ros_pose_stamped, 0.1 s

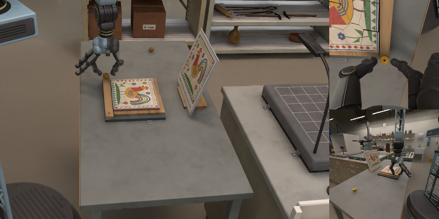R 558 68 70, 0 0 -100, -84 54 0, 36, tips 0 -31 176, 30 123 159, 0 28 178, -30 125 157. Base. Camera -353 -1253 1013, 57 58 -58, 75 -66 7
pose: {position: {x: 0.5584, y: 0.0677, z: 0.0704}, orientation: {x: 0.478, y: -0.878, z: 0.000, w: 0.001}}
gripper: {position: 0.0360}
thumb: {thumb_x: 0.0000, thumb_y: -0.0308, thumb_z: 0.1764}
index: {index_x: 0.0303, index_y: 0.1226, index_z: 0.1589}
middle: {middle_x: 0.0000, middle_y: 0.0284, middle_z: 0.1780}
ring: {ring_x: -0.0303, ring_y: 0.1247, ring_z: 0.1569}
base: {forward: 0.0000, left: 0.0000, turn_left: 0.000}

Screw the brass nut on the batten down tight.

pose: {position: {x: 0.5585, y: 0.0678, z: 0.0672}, orientation: {x: 0.595, y: -0.803, z: 0.000, w: 0.001}}
thumb: {thumb_x: 0.0000, thumb_y: -0.0305, thumb_z: 0.1764}
index: {index_x: 0.0303, index_y: 0.1256, index_z: 0.1561}
middle: {middle_x: 0.0000, middle_y: 0.0286, middle_z: 0.1783}
ring: {ring_x: -0.0303, ring_y: 0.1251, ring_z: 0.1565}
base: {forward: -0.0001, left: 0.0000, turn_left: 0.000}
